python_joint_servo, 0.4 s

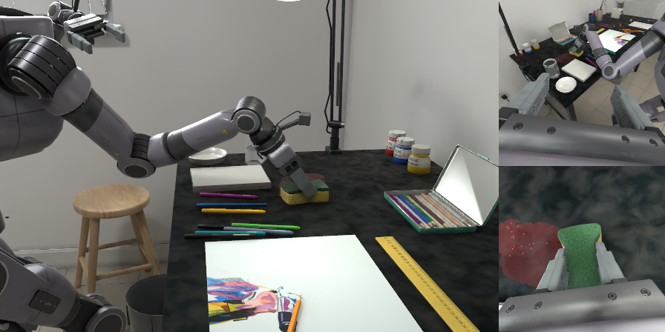R joints 41 -5 60 103 -22 -84 149, 445 -570 779, 47 -38 -79, -61 -79 1, 43. L joints 53 25 -20 112 -80 82 -36, 399 50 1062, -1 -94 -33, -97 9 -23, 94. Torso joints 268. Camera -412 -1098 1158, 74 59 -32, 62 -78 0
right.servo_j([0.720, -0.086, 1.039, 1.798, -0.389, -1.466, 2.598])
right.gripper.move(0.043)
left.servo_j([0.928, 0.432, -0.351, 1.957, -1.391, 1.423, -0.621])
left.gripper.move(0.094)
torso.move(0.268)

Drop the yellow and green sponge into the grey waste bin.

right.servo_j([0.745, -0.097, 1.015, 1.800, -0.425, -1.486, 2.615])
right.gripper.move(0.041)
